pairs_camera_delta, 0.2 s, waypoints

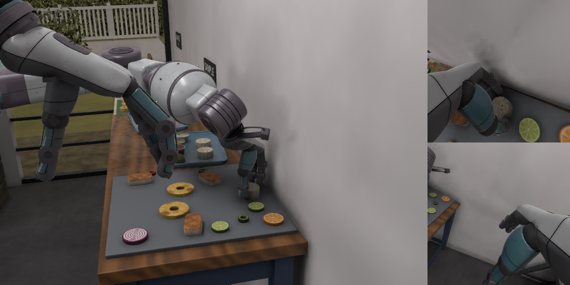R -133 25 502, 5 94 33, 99 -8 7, 119, tips 21 -14 152, 30 130 154, 6 130 155. L 94 110 1062, 3 94 34, -42 32 -85, 60, tips 21 -18 153, 34 -98 155, 9 -98 155. Camera 496, -3 -94 -33

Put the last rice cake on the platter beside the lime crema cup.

R: position x=+0 y=+0 z=+0 thumb thumb_x=+0 thumb_y=+0 thumb_z=+0 index index_x=+0 index_y=+0 index_z=+0 | L: position x=+0 y=+1 z=+1 rotation rx=+0.0 ry=+0.0 rz=-0.1 grip=-2 thumb thumb_x=+0 thumb_y=-1 thumb_z=+0 index index_x=+0 index_y=+1 index_z=+0 middle middle_x=+0 middle_y=+1 middle_z=+0
